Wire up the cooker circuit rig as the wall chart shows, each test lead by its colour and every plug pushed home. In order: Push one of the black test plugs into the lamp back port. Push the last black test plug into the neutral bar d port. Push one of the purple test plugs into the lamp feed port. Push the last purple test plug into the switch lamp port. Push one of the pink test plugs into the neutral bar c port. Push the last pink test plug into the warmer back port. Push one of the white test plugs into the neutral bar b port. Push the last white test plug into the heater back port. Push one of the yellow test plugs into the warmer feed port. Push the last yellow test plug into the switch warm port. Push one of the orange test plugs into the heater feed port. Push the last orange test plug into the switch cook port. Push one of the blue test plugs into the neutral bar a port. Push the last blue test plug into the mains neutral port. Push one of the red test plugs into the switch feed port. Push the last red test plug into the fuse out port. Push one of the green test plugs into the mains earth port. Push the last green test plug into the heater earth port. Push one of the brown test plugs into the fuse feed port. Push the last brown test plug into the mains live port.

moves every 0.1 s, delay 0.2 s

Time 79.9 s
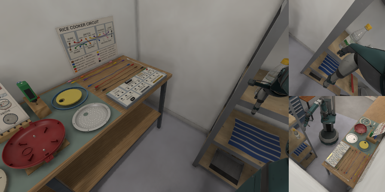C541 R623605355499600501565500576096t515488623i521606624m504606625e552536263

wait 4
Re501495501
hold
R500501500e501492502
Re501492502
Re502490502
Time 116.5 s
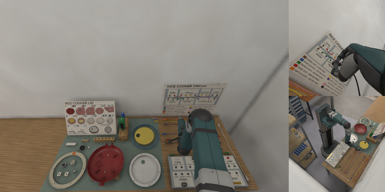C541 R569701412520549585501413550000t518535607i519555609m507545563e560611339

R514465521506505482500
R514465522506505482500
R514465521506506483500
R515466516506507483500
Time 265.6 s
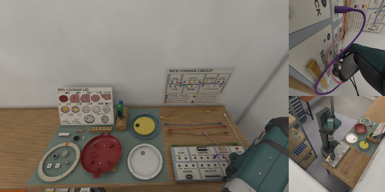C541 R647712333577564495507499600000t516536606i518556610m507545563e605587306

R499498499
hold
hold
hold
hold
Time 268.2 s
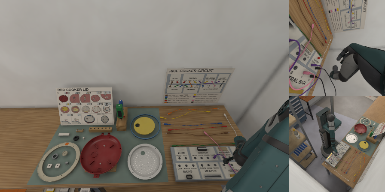C541 R635678341558582501521483596012t517528606i517566608m506544574e583554293

R492501514510509514500
R492500515510509514500
R492501515510510514500
R492501514509510514500
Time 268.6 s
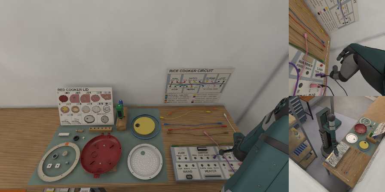C541 R632679347541591507538476589012t517528606i517566608m506544574e582554294

R492501514509510514500
R492501514509510514500
R492502514509510514500
R492502514509510514500
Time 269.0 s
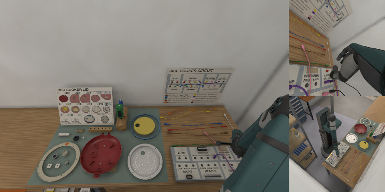C541 R628679353523596515556474579012t517528606i517566608m506544574e581554296

R493502514509510514500
R492502514508511514500
R492504514508511514500
R492510514508511514500
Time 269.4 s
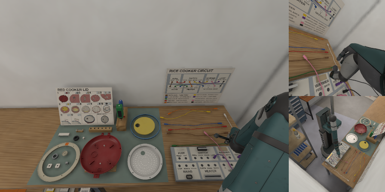C541 R624680359507597525572478566012t517528606i517566608m506544574e581555298

R492518514508511514500
R492529514508511513500
R492538513507511513500
R492542513507511513500
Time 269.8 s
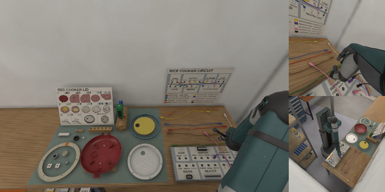C541 R621688366492593536585487551012t517528606i517566608m506544574e583561304

R493540512506510512500
R495531508504507508500
R497519505503504505500
R498509502
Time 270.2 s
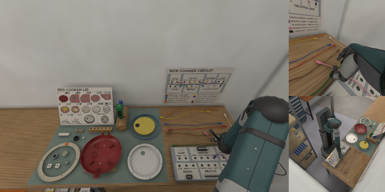C541 R617703371483588545592499538012t517528606i517566608m506544574e587574314

R500502500501501501500
hold
hold
R500500500
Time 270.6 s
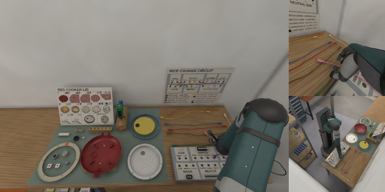C541 R617705371482586547593500536012t517528606i517566608m506544574e588577315

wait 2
R499505508499498500500
R499510518499497500500
R498515526499496499500
R497517531499495499500
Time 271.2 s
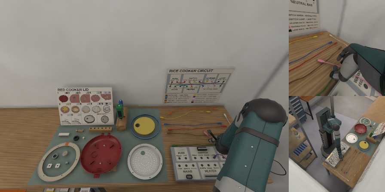C541 R617708375481587546592500538012t517528606i517566608m506544574e587579317

R497518533499495499500
R497518532499495499500
R498519524499496499500
R499519514
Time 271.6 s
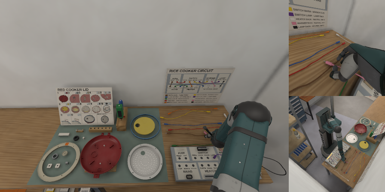C541 R615715388479588543589500545012t517528606i517566608m506544574e586588323

R500515506500499500500
R500510502
R500505500
hold
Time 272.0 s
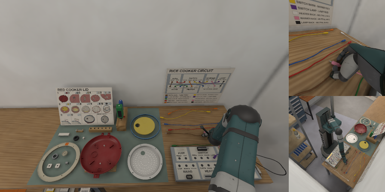C541 R615722392478588541588500547012t517528606i517566608m506544574e586595326

hold
Rt501505500i501495500
hold
Ri501495500
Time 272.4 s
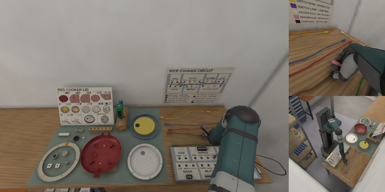C541 R615722392478588541588500547011t517529606i517565608m506544574e586595326

Ri500495500
Ri500495500
Rt500501500i500495500
Rt500503500i501495500
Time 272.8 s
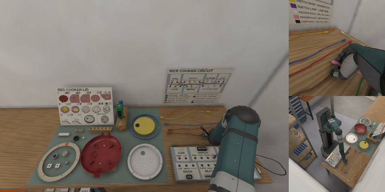C541 R615722392478588541588500547004t518533606i518559608m506544574e586595326

Rt500499500i500499499
Rt500501499i500498498m500500499
Rm500500497
Rt500503499
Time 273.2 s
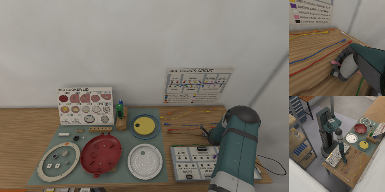C541 R615722392478588542588500547003t518533606i518557608m506544574e586595326

Rm500500497
Rm500500497
hold
Rm500500498
hold
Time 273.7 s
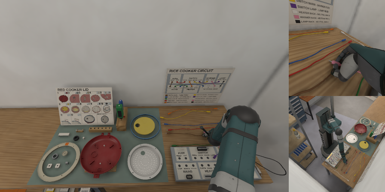C541 R615722392478588541588500547001t518534606i519557607m506544569e586595326

hold
R500500500502502501500
R500500500505505503500
R500501499508507504500
R500501499511509505500
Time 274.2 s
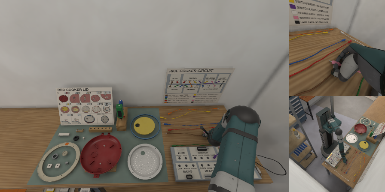C541 R615722392478586545590500544001t518534606i519557607m506544568e587596326

R499502499513509505500
R499502500512508504500
R500501500509506503500
R500500500507504502500
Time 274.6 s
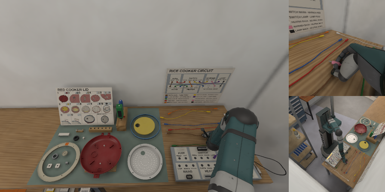C541 R615722392479576561594500533001t518534606i519557607m506544568e587600327

Ri500497499
hold
R500501500
hold
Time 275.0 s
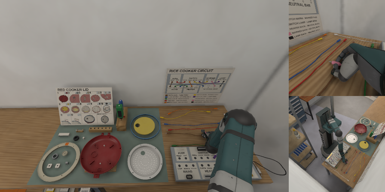C541 R615722393480572566595500530001t518534606i519556608m506544568e587601327

hold
hold
Rt500506497i501493497
Rt502513493i503487492
Rt502520488i504481487m500500498
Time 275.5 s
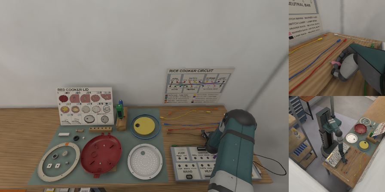C541 R615722393480572566595500530001t518534606i519556608m506544568e587601327

Rt503521488m500500497
hold
Rt503521487i505480486m500500497
hold
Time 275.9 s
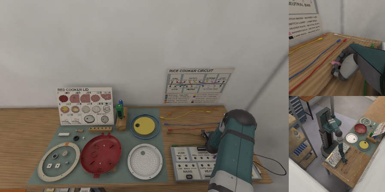C541 R615722393480572566595500530000t518535606i519556608m506544566e587601327

hold
Rm500501498
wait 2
R500499500
R501491498500500499500
R501481497499498497500t503520487i505481486
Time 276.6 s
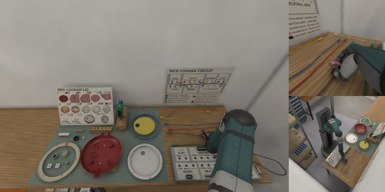C541 R615722393480572566595500530000t518535607i518556609m506545563e587601327

R504472493496495493500t502516490i504484489m500500499
R505469489494493488500t502512493i503488492
R506467486493491486500t501511494i502489493
R506467486492491486500t502513493i503487492
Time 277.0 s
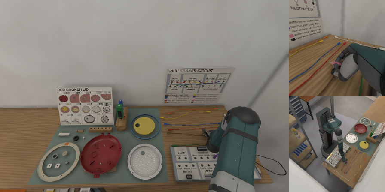C541 R616714390482576563594494534000t518535607i518556609m506545562e587591324

R506467487492491486500t502515491i503485490m500500501
R506467487492491485500t502513493i500487491
R506467486492491485500t502512494i502488493
R506468486492491486500
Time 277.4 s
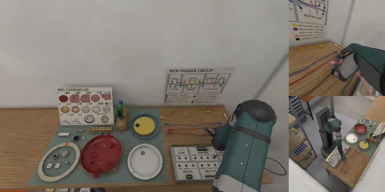C541 R619700384492585552586479547000t517535606i519556609m506545562e586577317

R506468486492491486500t502511494i502489493
R506468486491491486500
R506469486491491486500
R506472486491491486500t501512494i502488493
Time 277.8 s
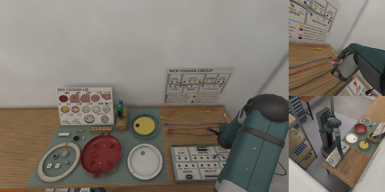C541 R622687377505591541573469561000t518535607i519556609m506545563e583565308

R506478487492492486500t501511494i502489493
R506485486491492486500
R506493486491492486500
R506499486491492486500
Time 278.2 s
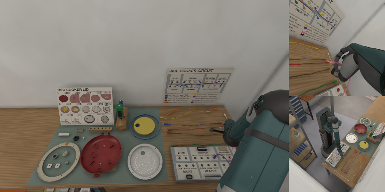C541 R625676371519593531558463573000t517535607i525555609m506545563e580557301

R506503486491492486500
R506506486490492486500t504511494i494490492
R506508485490492486500
R507508485490492486500
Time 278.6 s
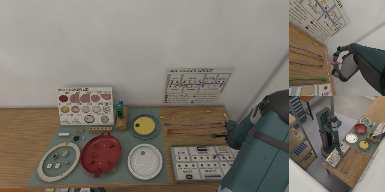C541 R628676365535591522541464584000t516535607i527554609m506545563e580557300

R507508485490492486500t505511494i498489493
R506507486490492486500
R506508485490492486500
R506508485490493486500t503513493i502490494
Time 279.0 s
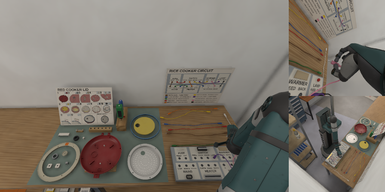C541 R631679359551585514523470593001t518534607i519556609m506545563e583558300

R507508485490493486500
R507508485490493486500
R506509484489493486500
R506510484489493486500
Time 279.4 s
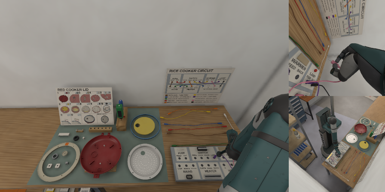C541 R635682352566574509508481598001t520534607i518555609m506545563e586561301

R507516485490494487500
R506524487491495489500
R504531492494497493500
R502533496497498496500
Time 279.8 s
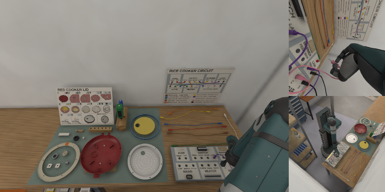C541 R638687346578562506496496600001t520534607i518555609m506545563e591567304

R501527499
R500519500500500500500
R500509500
hold
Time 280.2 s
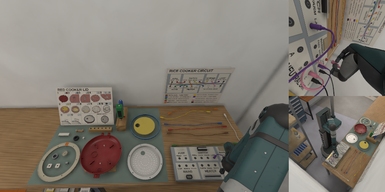C541 R638699344581558506493500600001t520534607i518555609m506545563e596578309

hold
R499500500t500512493
hold
hold
hold
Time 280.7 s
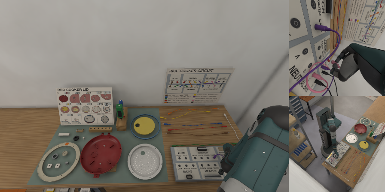C541 R638700344581558506493500600001t519534607i519555609m506545563e596578309

R500488500
R500476500
R500466502502502503500
R500464505504504507500
